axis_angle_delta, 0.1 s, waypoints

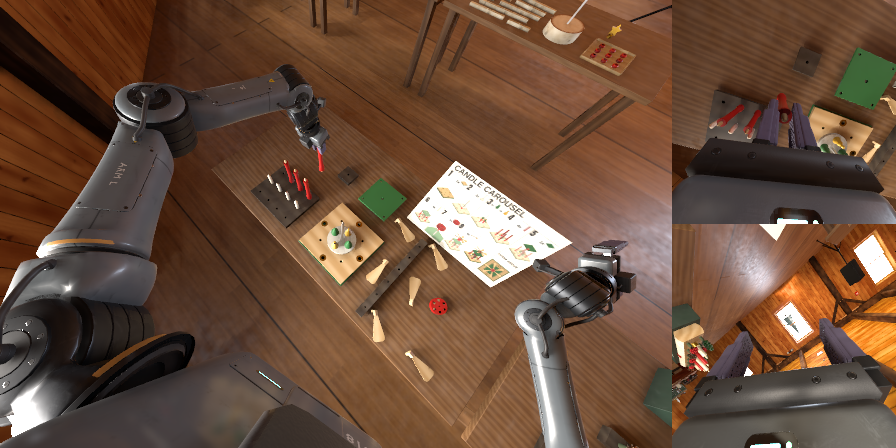R 620 -486 397, 73 -61 -31, 68 56 48, 94. L 654 355 263, 26 -3 -97, -11 -99 0, 19. Base. Head 30 69. Camera 208 28 917, 31 18 -93, 50 -87 0

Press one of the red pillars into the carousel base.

left position: -0.7 -2.5 -1.1; rotation: 0.01 0.01 -1.00 3.4; gripper: 0.0
base: 0.0 0.0 0.0
